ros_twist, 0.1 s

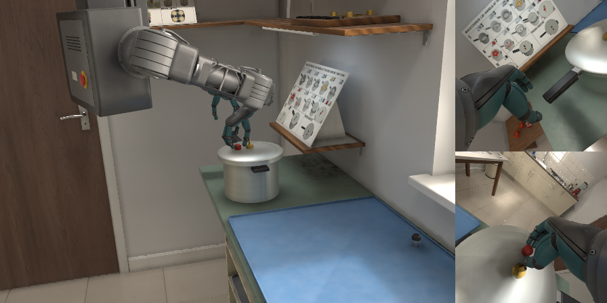R 461 67 203, 0 1 -100, -96 28 0, 30, tips 16 24 124, 24 70 125, 7 69 125, -10 40 66. L 565 324 245, 1 0 -100, -87 49 -1, 60, tips 15 -9 124, 21 -84 125, 4 -84 125, -12 -85 122. Base. Camera -391 -1279 687, 49 82 -31, 85 -53 -6

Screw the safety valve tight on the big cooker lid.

right_twist: {linear: {x: 0.001, y: -0.005, z: 0.001}, angular: {x: 0.01, y: 0.01, z: 1.19}}
right_gripper: {position: 0.031}
right_thumb: {thumb_x: 0.000, thumb_y: 0.000, thumb_z: 0.000}
right_index: {index_x: 0.000, index_y: 0.000, index_z: 0.000}
right_middle: {middle_x: 0.000, middle_y: 0.000, middle_z: 0.000}
right_ring: {ring_x: 0.000, ring_y: 0.000, ring_z: 0.000}
left_twist: {linear: {x: 0.000, y: 0.000, z: 0.000}, angular: {x: 0.00, y: 0.00, z: 0.00}}
left_gripper: {position: 0.060}
left_thumb: {thumb_x: 0.000, thumb_y: 0.000, thumb_z: 0.000}
left_index: {index_x: 0.000, index_y: 0.000, index_z: 0.000}
left_middle: {middle_x: 0.000, middle_y: 0.000, middle_z: 0.000}
left_ring: {ring_x: 0.000, ring_y: 0.000, ring_z: 0.000}
cmd_vel: {linear: {x: 0.000, y: 0.000}, angular: {z: 0.00}}
